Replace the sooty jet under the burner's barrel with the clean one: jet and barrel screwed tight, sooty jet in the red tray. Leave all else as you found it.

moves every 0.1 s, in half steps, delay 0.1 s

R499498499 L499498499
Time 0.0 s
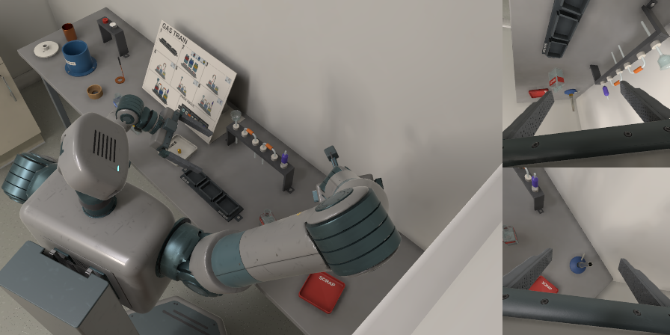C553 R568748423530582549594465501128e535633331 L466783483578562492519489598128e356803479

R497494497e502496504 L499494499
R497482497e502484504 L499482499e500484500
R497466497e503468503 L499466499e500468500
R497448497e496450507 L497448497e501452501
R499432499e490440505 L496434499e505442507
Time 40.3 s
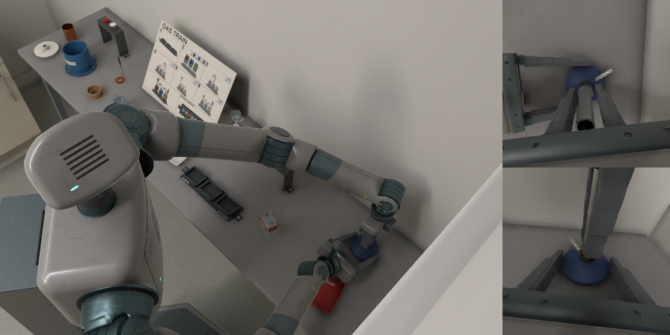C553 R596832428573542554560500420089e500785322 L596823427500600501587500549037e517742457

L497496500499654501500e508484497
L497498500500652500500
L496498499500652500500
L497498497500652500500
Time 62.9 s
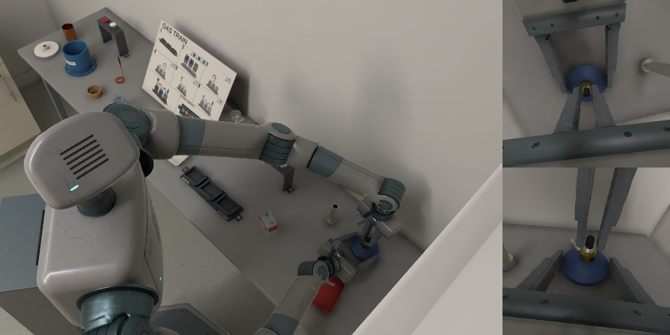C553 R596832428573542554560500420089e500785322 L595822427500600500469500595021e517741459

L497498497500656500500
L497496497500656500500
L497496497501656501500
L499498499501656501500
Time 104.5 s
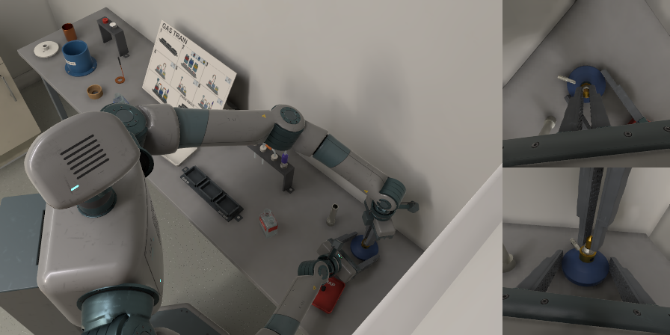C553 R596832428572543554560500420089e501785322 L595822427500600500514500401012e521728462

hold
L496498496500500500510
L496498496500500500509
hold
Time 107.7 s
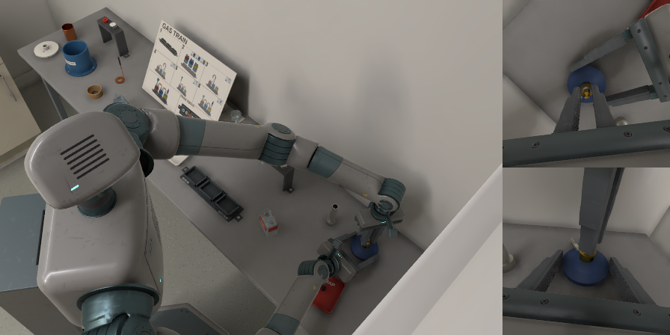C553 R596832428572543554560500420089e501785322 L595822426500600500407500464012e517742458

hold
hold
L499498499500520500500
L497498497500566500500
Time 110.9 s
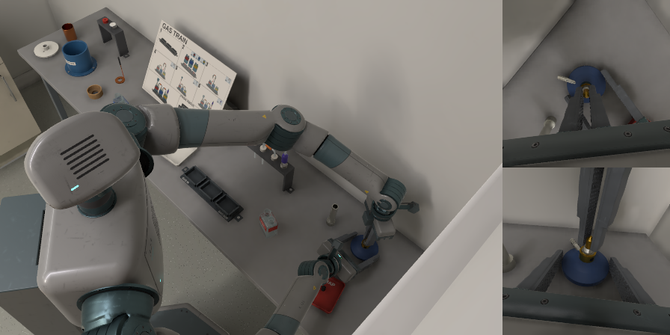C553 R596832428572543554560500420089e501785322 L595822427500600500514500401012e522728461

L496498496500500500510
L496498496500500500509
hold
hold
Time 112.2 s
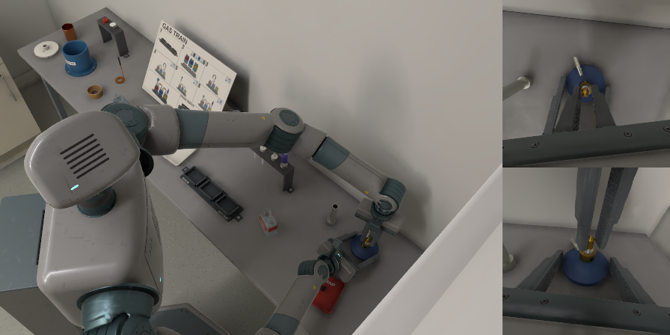C553 R596832428572543554560500420089e501784322 L595822426500600500597500477021e521731461

L496498499500350500500
L497496497501350499500
L497496497501350499500
L499496499501350499500
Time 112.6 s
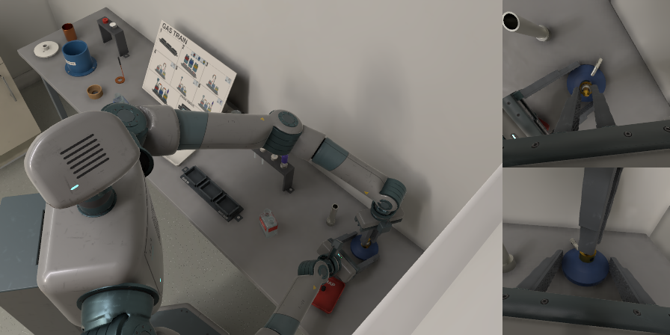C553 R596832428572543554560500420089e501784322 L595822426500600500582500557021e520733461

L499498499501350499500
L499498499500350497500e497522489
L497498497500350497500
L496498499499350499500
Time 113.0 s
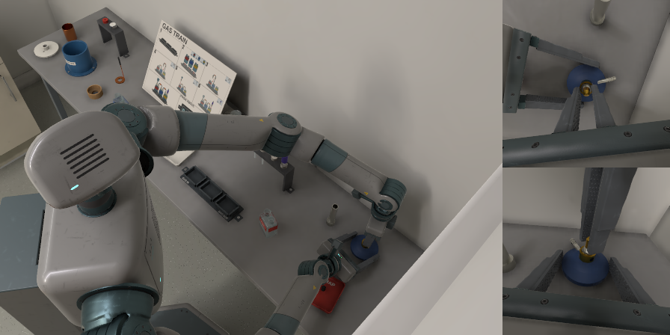C553 R596832428572543554560500420089e501785322 L595822426500600500523500597021e519735460

L496496499500348500500
L496498499500346500500
L497498497500344500500
L499496499501344499500
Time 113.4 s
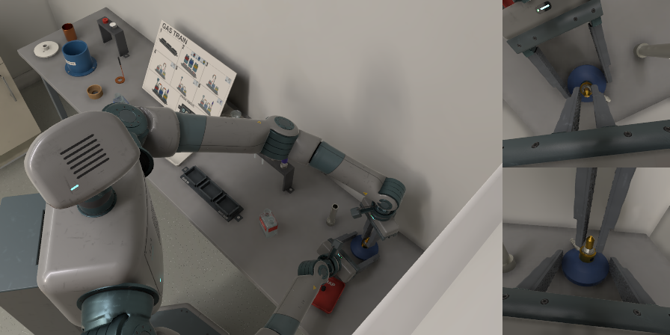C553 R596832428572543554560500420089e501785322 L595822427500600500434500575021e518738460

L497496497501344499500
L497496497500342500500
L497498497500348500500
L499498499500372500500
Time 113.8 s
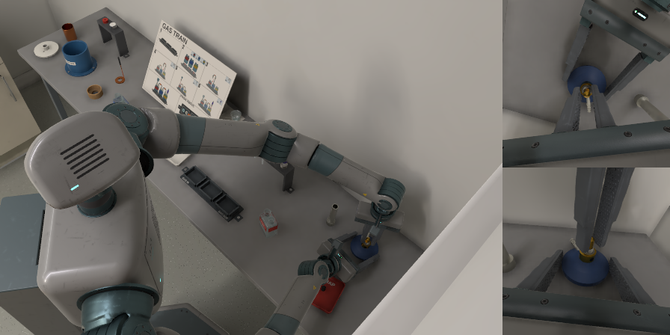C553 R596832428572543554560500420089e501785322 L595822426500600500400500497021e517741459

L497498497500402500479
L496498499500440500500
hold
hold
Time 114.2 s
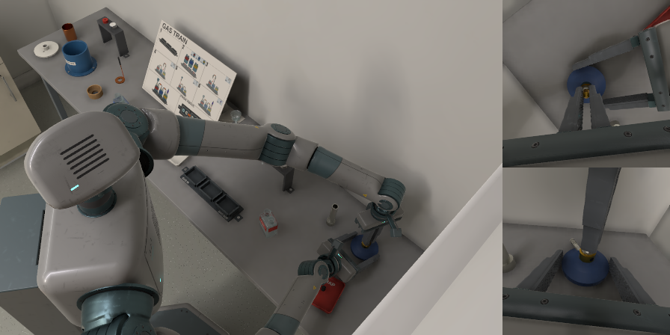C553 R596832428572543554560500420089e501785322 L595822426500600500410500456012e516742458

L497496500500508500500
L497496500501550501500
L497496500501596501500
L497496500500628500500
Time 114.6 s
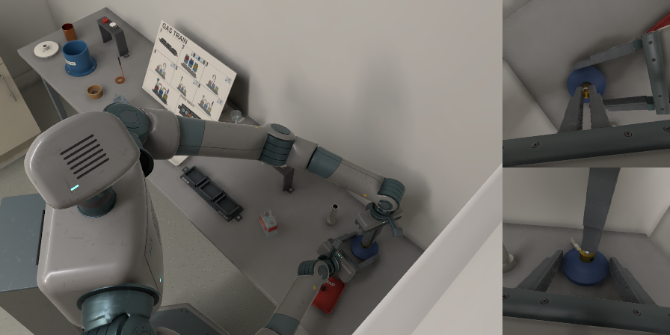C553 R596832428572543554560500420089e501784322 L595822426500600500405500468012e517741458

L497498500500642500500
L499498499500648500500
L499498499500650500500
L499498499500650500500
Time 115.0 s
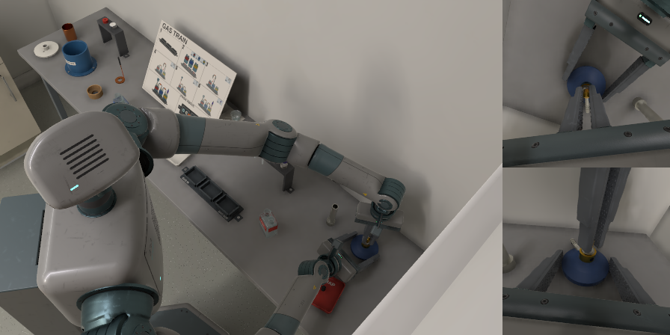C553 R596832428572543554560500420089e501784322 L595822426499600500415500553012e518738459

L499498499501650499500
L500498497501652499500
L500498497500652500500
L500498497500652500500
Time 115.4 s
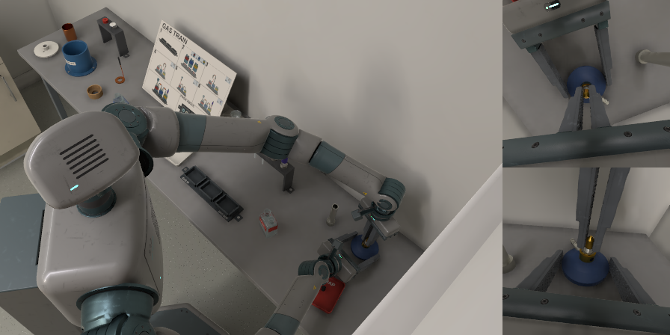C553 R596832428573542554560500420089e501784322 L595822427500600500473500596012e519736460

L500498497500650500500
L501498496500650500500
L501498496500650500500
L500498494499652499500
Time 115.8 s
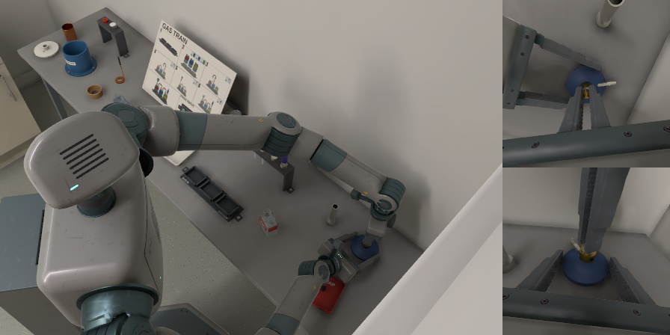C553 R597832428573542554560500420089e501785322 L595822427499600501562500579012e520733461

L500498494499652499500
L498498493500652500500
L498498493500652500500
L498498493500650500500
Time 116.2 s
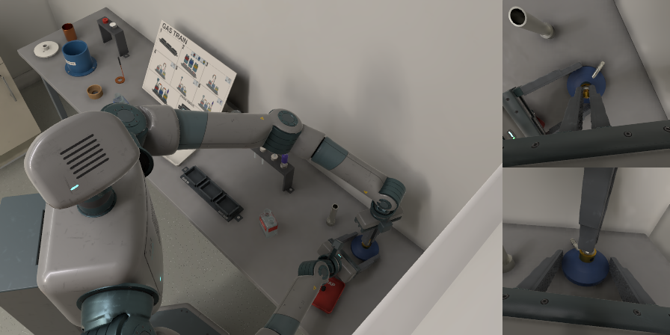C553 R597832428573542554560500420089e501785322 L595822427500600501600500506012e520731461

L495498493499650501500
L495498493499652501500
L495498493499652501500
L497498494500652500500
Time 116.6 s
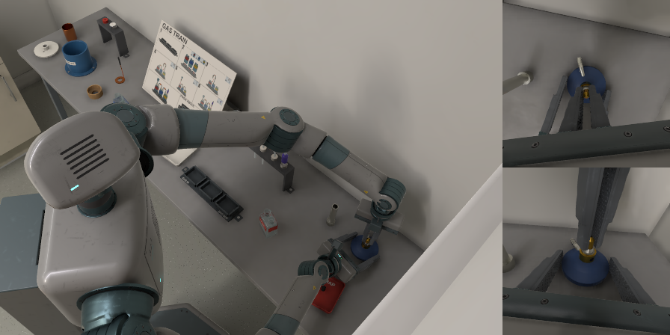C553 R596832427573543554559500420089e501785322 L595822427500600500571500430013e521729461

L497498497500642500500
L499498499500600500500
L499498499500556500500
hold
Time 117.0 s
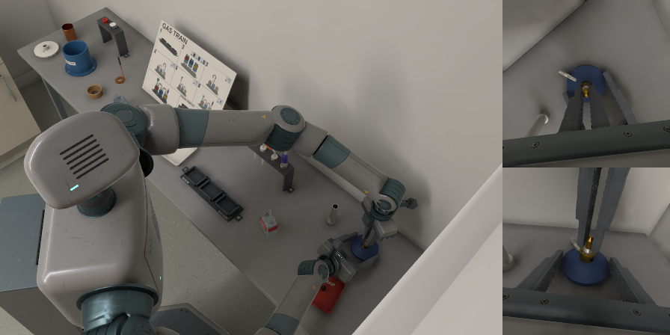C553 R596832428573543554559500420089e501785322 L595823427500600500520500402012e522728461

hold
hold
hold
L497498497500502500516
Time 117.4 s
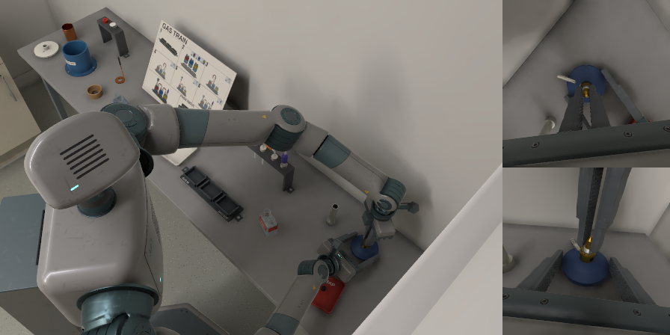C553 R596832428573543554559500419089e501785322 L595823427500600500514500401012e522728461

hold
hold
hold
hold
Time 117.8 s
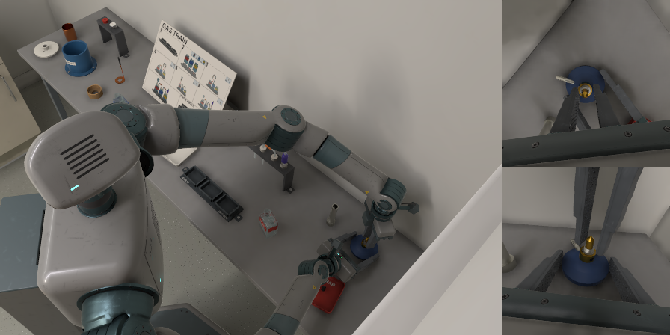C553 R596832428572543554560500420089e501785322 L595823426500600500514500401028e522728461

L496486499500488500500
L497470497500470500504
L497444500501442499500e501482514
Re496502507 L494420503500416497505e497474530
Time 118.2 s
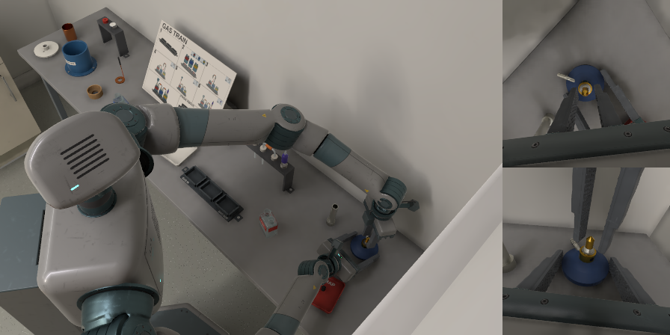C553 R596832428572543554560500420089e501785322 L595819426500600500527500404032e522727463

L484406512501394496500
L469404525498382496500
L448416542498376496506
L433430558497372494500
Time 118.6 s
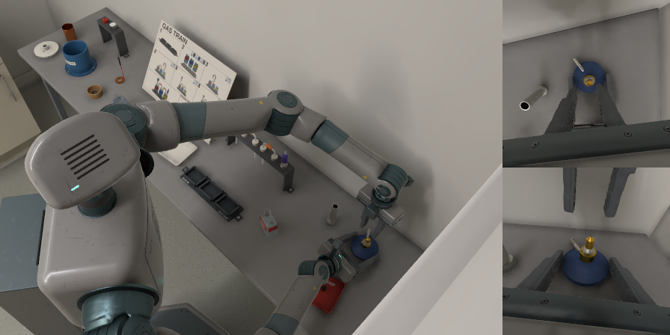C553 R596832428572543554560500420089e500785322 L590803431503600501583498444043e518721474

L421452569497368497503
L413468575496366502500
L411486573494370503500
L414500570496376504500
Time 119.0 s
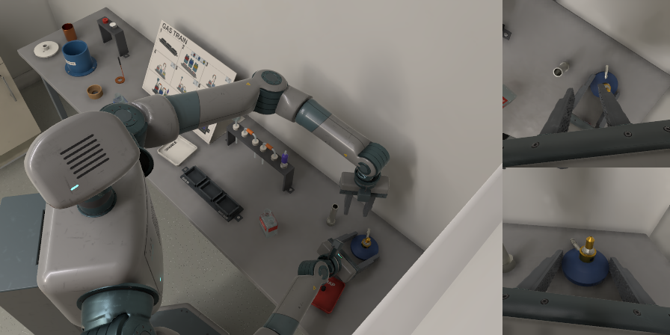C553 R596832428572543554560500420089e500785322 L577799443503600500599497514046e508720490

L429516557499390504500
L451528539499412504500
L471528520499440504500
L486520506500466503500
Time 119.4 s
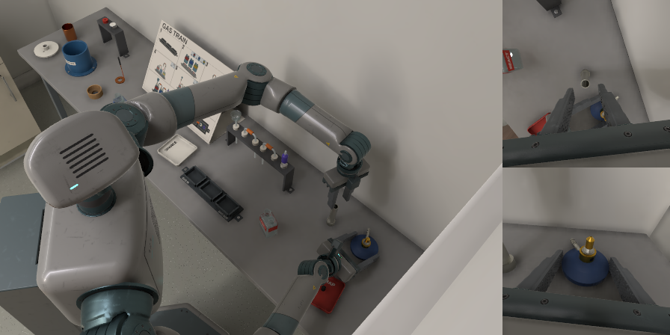C553 R596832428572543554560500420089e500785322 L569802450501600500583499556046e500724498

hold
hold
hold
hold
L499514499500486500500
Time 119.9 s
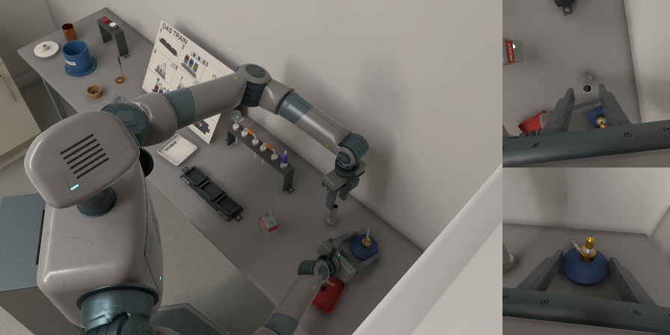C553 R596832428572543554560500420089e500785322 L569804450500600500579500561046e499724498

L500534500500470500497
L501564501500446500500
L501586501501428499496
L499604499501414499500
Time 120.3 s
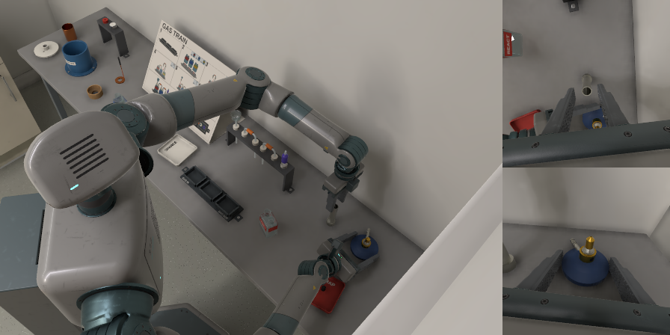C553 R596832428572543554560500420089e500785322 L569812450499600500562500578041e499729496

L497608500501410499500
L496598499500418497500
L499582499500430497500
L497560500501448499500
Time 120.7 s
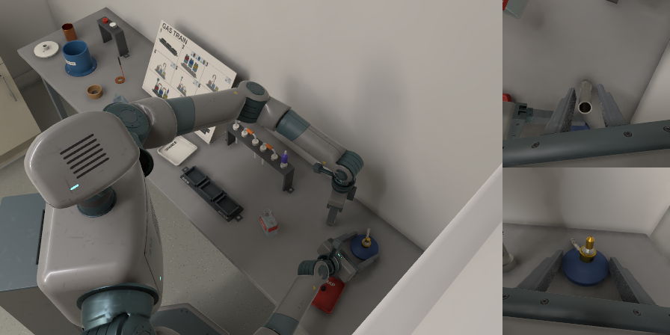C553 R596832428572543554560500420089e500785322 L569829451500600500520500598041e498739491

L497540497501466499500
L497520497501480499500
L499508499500492500460
hold
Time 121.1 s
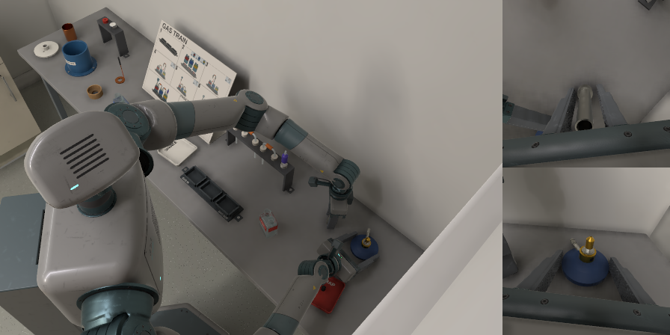C553 R596832428572543554560500420089e500785322 L569834451500600500505500600041e497743489

L499498499500500500500
hold
hold
hold
L497480497500484500500
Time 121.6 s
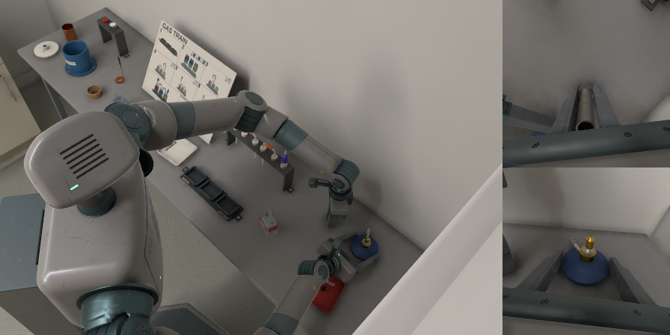C553 R596832428572543554560500420089e500785322 L569834451500600500505500600028e497743489

L498462496500464500500
L501432496500436497500
L503408494500416497500
L508390488498398496500
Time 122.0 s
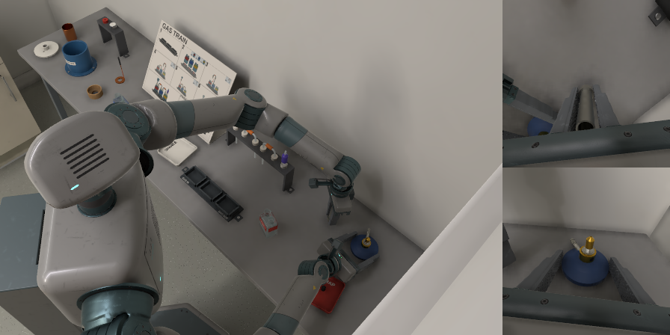C553 R596832428572543554560500420089e500785322 L570826450501600500476500597028e497740492

L518382481498386496500
L531384469498380496500
L546394455498376496500
L561420436499376499500
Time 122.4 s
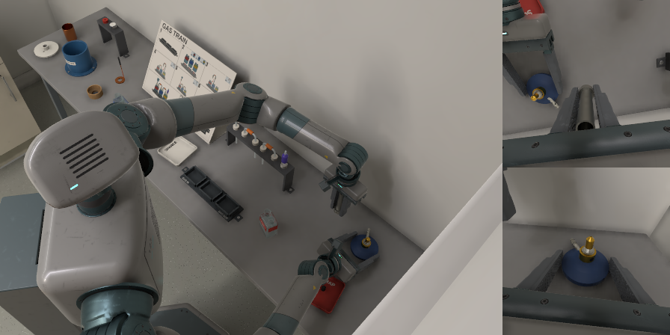C553 R596832428572543554560500420089e500785322 L575806445503600500417503556028e499737491

L574448424497376500500
L583480416497376503500
L583506416497378503500
L572532425499382501500
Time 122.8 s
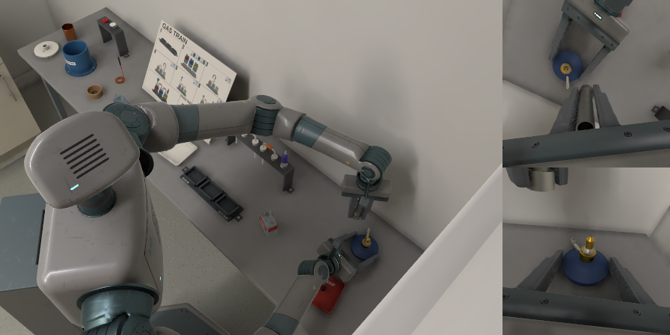C553 R596832428572543554560500420089e500785322 L589803433501600500400501490028e511737475

L557552441500392500500
L535560462501412501500
L517554478500434500500
L505536491500460500500
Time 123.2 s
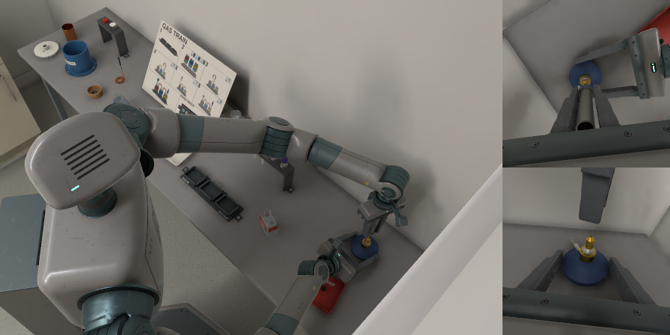C553 R596832428572543554560500420089e500785322 L595811427500600500414500448028e517740460

hold
L499504499500492500500
hold
hold
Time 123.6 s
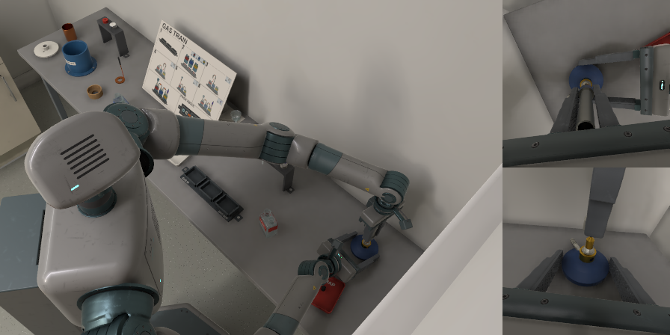C553 R596832428572543554560500420089e500785322 L595814426499600500420500441028e516742459

hold
L499512499
L497528500
L496538499501500499500
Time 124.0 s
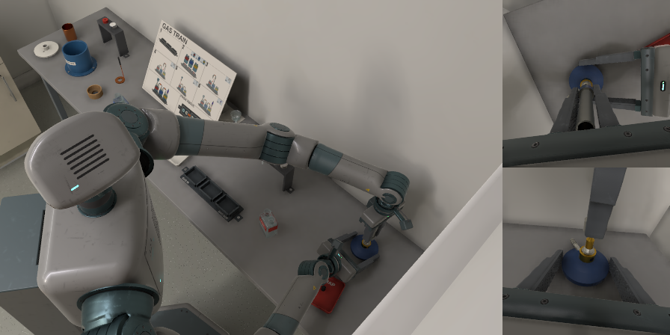C553 R596832428572543554560500420089e500785322 L595816426499600500420499441028e516742458

L497536500
L497530497
L496524499500508500500
L496514499500548500500
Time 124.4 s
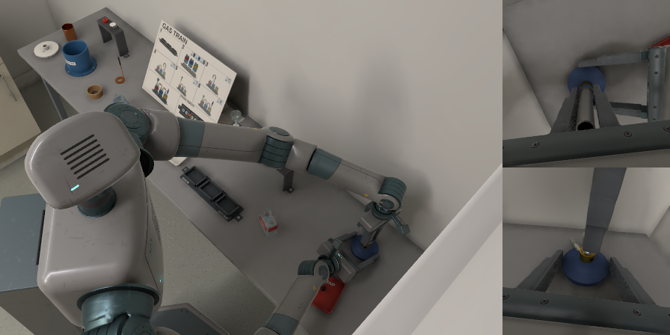C553 R596832428572543554560500420089e500785322 L595822427500600500419500441028e516744457

L499506499500592500500
L499500499500628500500
L499500499500644500500
L499500499500650500500
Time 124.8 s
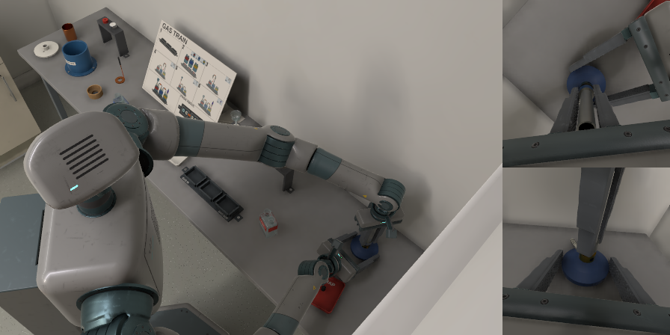C553 R596832428572543554560500420089e500785323 L595823426500600500400500497027e517742458

L499500499500652500500
L499500499500652500500
L499500499500652500500
L499500499500654500500
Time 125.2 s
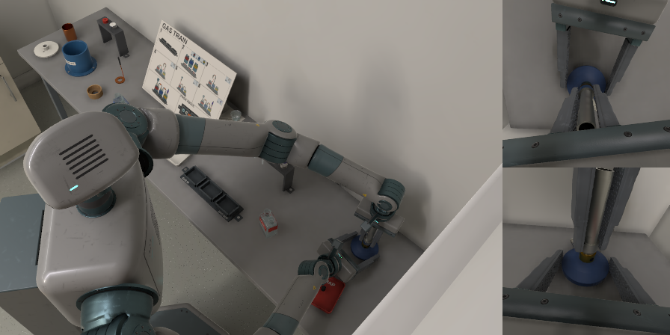C553 R596832428573543554560500420089e500785323 L595823427500600500431500573027e518739459

L500500497500654500500
L500500497500654500500
L500500497500652500500
L500500497500652500500
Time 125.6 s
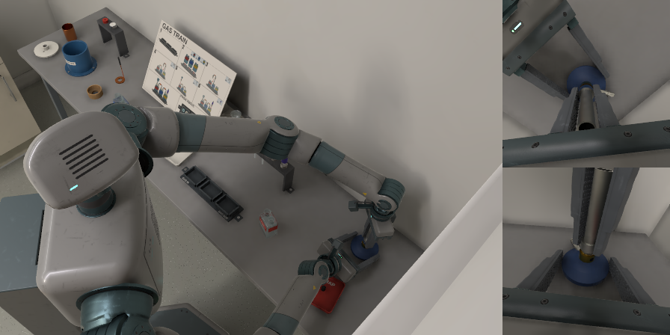C553 R596832428573543554560500420089e500785323 L595823427500600500520500598027e519736460

L500500497500654500500
L500500497500654500500
L500498494500654500500
L500498494500652500500
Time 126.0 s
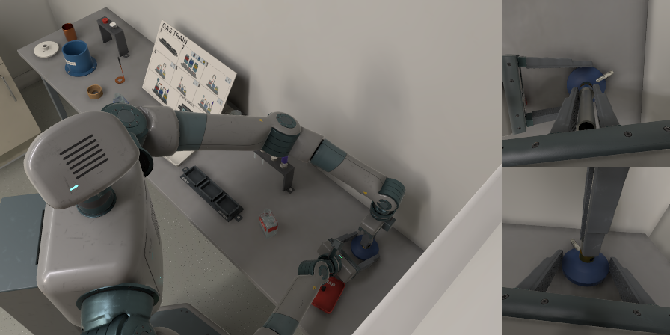C553 R596832428573543554560500420089e500785323 L595823427500600500581500558027e520734461

L500498494500654500500
L498500496500654500500
L497500494500654500500
L497500494500652500500
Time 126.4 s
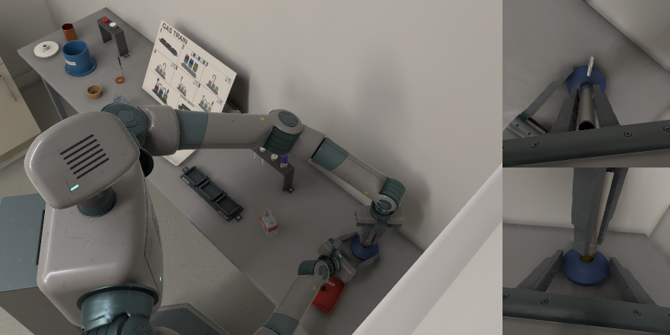C553 R596832428573543554560500420089e500785322 L595823427500600501594500467027e520732461

L497500494500652500500
L497500494500654500500
L497500494500654500500
L496498496501650501500
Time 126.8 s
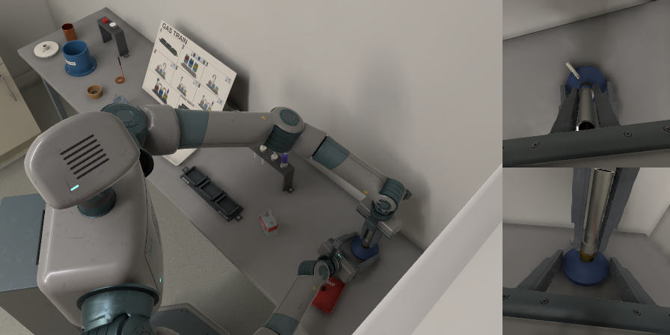C553 R596832428573543554560500420089e500785322 L595823427501600500537500407027e521730461

L496496496501614501500
L496492496501568501500
L496490496
hold
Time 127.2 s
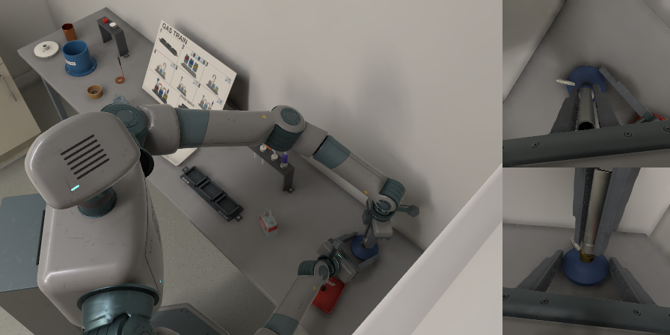C553 R596832428572542554560500420089e500785322 L595823427500600501499501400027e521729461

L497490497500504500500
hold
hold
hold
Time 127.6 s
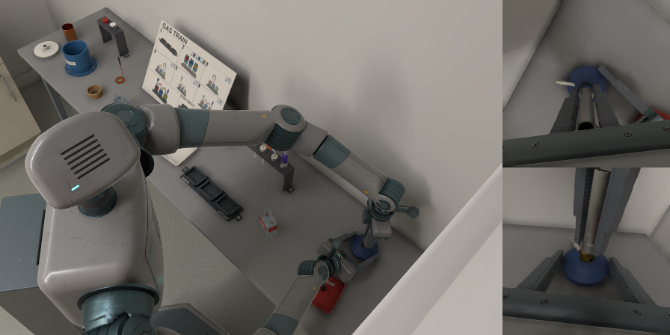C553 R596832428572542554560500420089e500785322 L595823427500600501497501400027e521729462

L497492497499500501510
hold
hold
hold
L496500499500482500500
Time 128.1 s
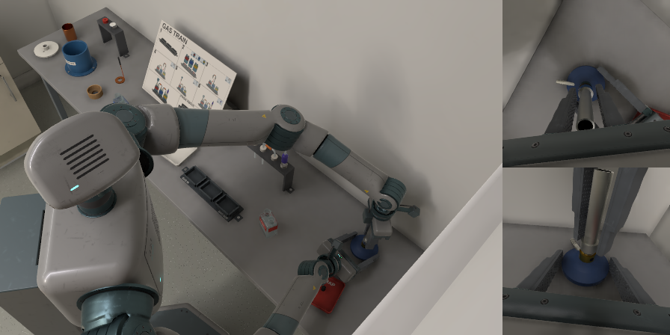C553 R596832428572543554560500420089e500785322 L595822427500600500497500400037e522728461

L497500497501438499500e499514489
L497498497501394499500
L497498500500364500500
L497498500500350500500
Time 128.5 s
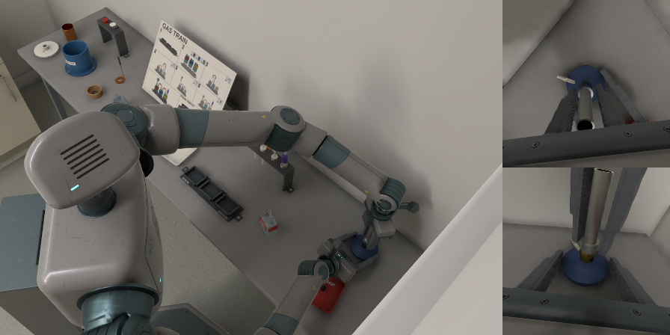C553 R596832428572543554560500420089e500785322 L595822426500600500533500405037e521730461

L499498499500346500500
L497498497500346500500
L497498497501346499500
L496498499501346499500
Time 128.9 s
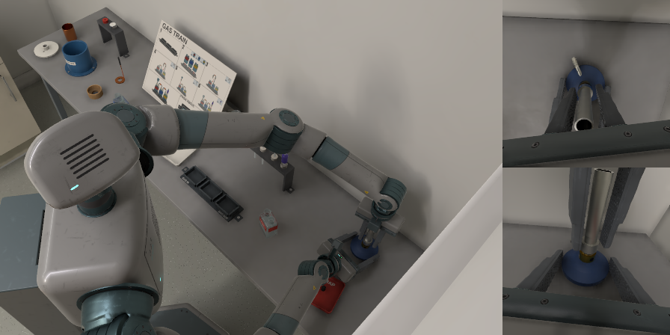C553 R596832428572543554560500420089e500785322 L595822426500600500593500462037e520731461

L496498499501344499500
L499498499500344500500
L499498499499344499500
L497498497500346500500
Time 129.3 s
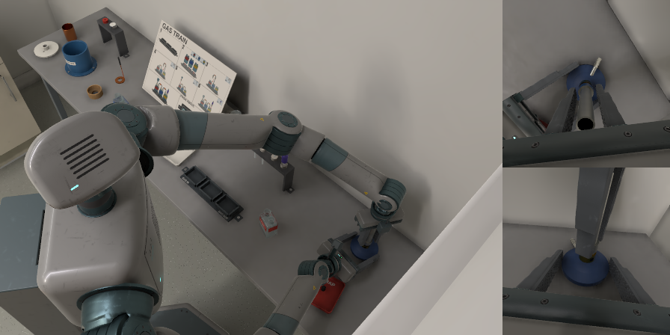C553 R596832428572543554560500420089e500785322 L595822427500600500589500546037e520733460

L496498499501346499500
L497498500501346499500e495522487
L499498499501346499500
L499498499501346499500
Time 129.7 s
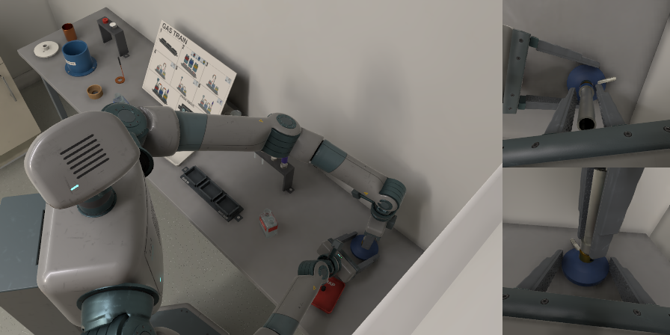C553 R596832428572543554560500420089e500785322 L595822427500600500523500597037e519736460

L497498497501344499500
L497500497500344500500
L497498497500346500500
L497498497500346500500
